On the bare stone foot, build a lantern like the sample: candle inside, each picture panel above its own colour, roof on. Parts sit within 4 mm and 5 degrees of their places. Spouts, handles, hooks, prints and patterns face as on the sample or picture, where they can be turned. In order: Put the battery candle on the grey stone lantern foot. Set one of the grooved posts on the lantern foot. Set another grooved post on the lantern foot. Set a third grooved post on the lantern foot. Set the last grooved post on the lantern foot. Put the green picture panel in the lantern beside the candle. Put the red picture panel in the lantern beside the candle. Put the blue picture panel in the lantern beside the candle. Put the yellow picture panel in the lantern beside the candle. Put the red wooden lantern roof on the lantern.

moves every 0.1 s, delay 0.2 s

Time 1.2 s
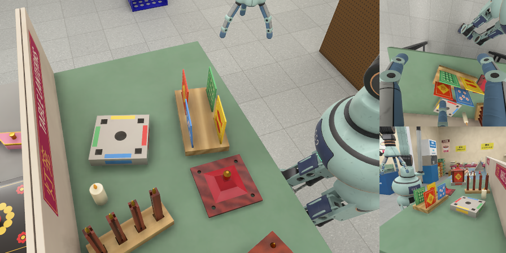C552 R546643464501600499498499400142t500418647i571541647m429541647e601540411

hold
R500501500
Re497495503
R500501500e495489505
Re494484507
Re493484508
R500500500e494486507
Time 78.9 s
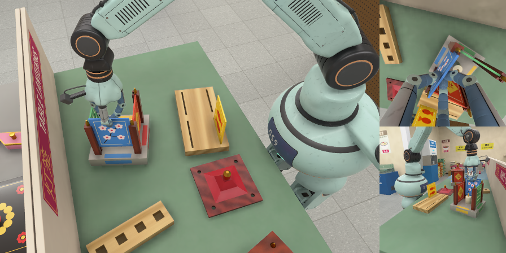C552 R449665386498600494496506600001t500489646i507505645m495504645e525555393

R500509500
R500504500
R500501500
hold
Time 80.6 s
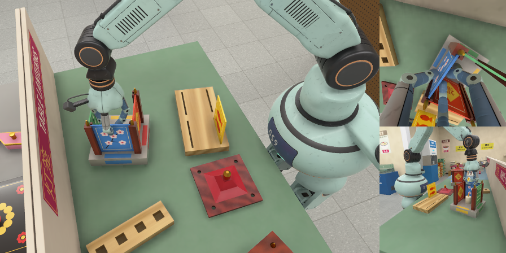C552 R449670386497600493496506600019t500482647i515509647m485509647e522558393

R500492500t500499500i502501500m499500500
R501482500500499500500
R506475501500494501500
R512474502501487501500
R521477503502478501500
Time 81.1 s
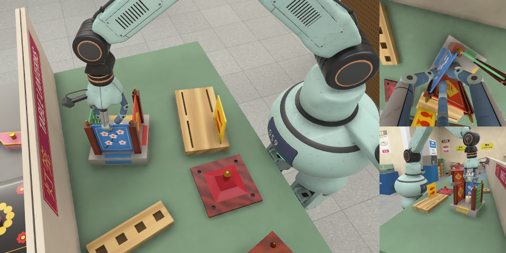C552 R449665386497600493494506600021t500481647i516509647m484509646e524556393

R530484504502470501500
R539489506502467501500
R545492508503466500500
R549496508503466500500
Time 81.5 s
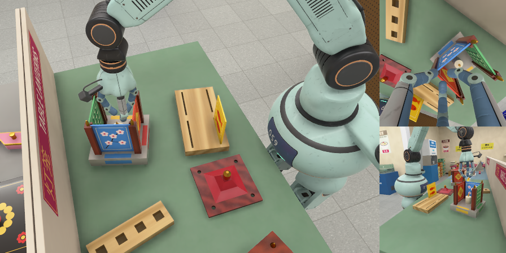C552 R460657388497600494459504591022t500481647i517510647m484509646e533547394

R551499508502466500500
R552503508502466500500
R552506508503466500500
R548509507503467500500
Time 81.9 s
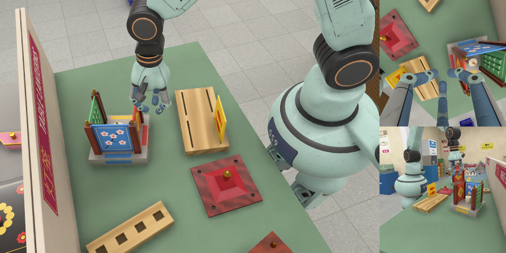C552 R482655391498600496419500559022t500481647i517510647m484509647e548537395

R544512507502466499500
R537517506502467499500
R530520505502469499500
R519520503501478499500
